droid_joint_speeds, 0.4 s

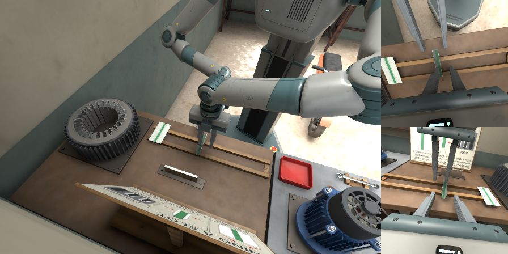R joints 31 34 -93 121 -36 -68 -96, 492 -29 36, 83 36 -42, 40 -92 0, 60. L joints 83 15 -112 95 80 -67 106, 559 23 58, 0 0 -100, -39 92 0, 32. Torso joints 784. Base. Camera 919 258 670, -48 -42 -77, -68 73 2

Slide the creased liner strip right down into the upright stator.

[0.00, -0.02, 0.00, -0.02, 0.00, 0.00, 0.00, 0.53, 0.00, 0.01, 0.00, 0.01, -0.01, 0.00, 0.00, 0.75, 0.000, 0.000, 0.000, 0.000]
